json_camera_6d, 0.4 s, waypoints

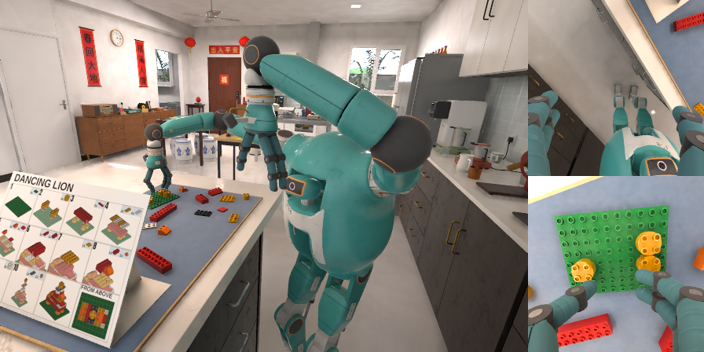R -451 48 1182, -4 95 32, 52 -25 82, 43, tips 0 -30 145, 12 30 146, -12 30 147. L -13 -6 600, -4 95 31, -57 -27 78, 126, tips 0 75 145, 12 -74 147, -12 -74 147. Base. Camera 502, 4 -95 -31
{"right": {"position": [-0.451, 0.048, 1.182], "rotation": [-0.856, -0.199, 0.478, 0.516, -0.253, 0.818], "gripper": 0.043, "thumb": [0.000, -0.030, 0.145], "index": [0.012, 0.030, 0.146], "middle": [-0.012, 0.030, 0.147]}, "left": {"position": [-0.013, -0.006, 0.600], "rotation": [-0.822, 0.144, -0.551, -0.568, -0.272, 0.777], "gripper": 0.126, "thumb": [0.000, 0.075, 0.145], "index": [0.012, -0.074, 0.147], "middle": [-0.012, -0.074, 0.147]}, "base": [0.000, 0.000, 0.000]}

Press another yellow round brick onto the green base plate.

{"right": {"position": [-0.505, 0.100, 1.035], "rotation": [-0.557, -0.291, 0.777, 0.829, -0.155, 0.537], "gripper": 0.043, "thumb": [0.000, -0.031, 0.145], "index": [0.012, 0.030, 0.146], "middle": [-0.012, 0.030, 0.147]}, "left": {"position": [-0.014, -0.006, 0.600], "rotation": [-0.822, 0.145, -0.550, -0.568, -0.273, 0.777], "gripper": 0.126, "thumb": [0.000, 0.075, 0.145], "index": [0.012, -0.074, 0.147], "middle": [-0.012, -0.074, 0.147]}, "base": [0.000, 0.000, 0.000]}
